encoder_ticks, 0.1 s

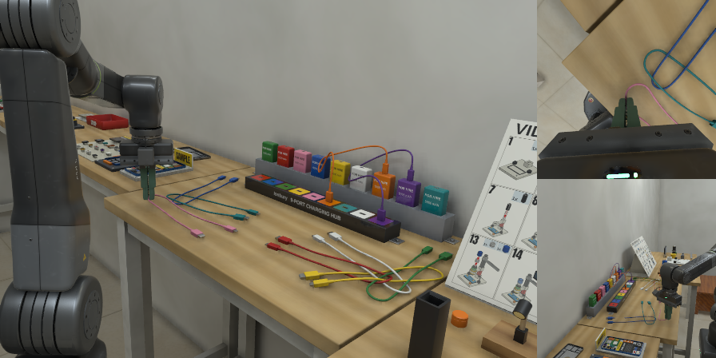R joints -49 11 93 0 76 -9, 352 235 34, 0 0 -100, 84 -54 0, 2. Torso joints 204. Base. Camera -130 -672 385, 65 70 -29, 74 -67 4
1493,2174,3111,2048,2909,1948,2,204,0,0,2048

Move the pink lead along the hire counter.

1477,2185,3119,2046,2888,1956,0,204,0,0,2048
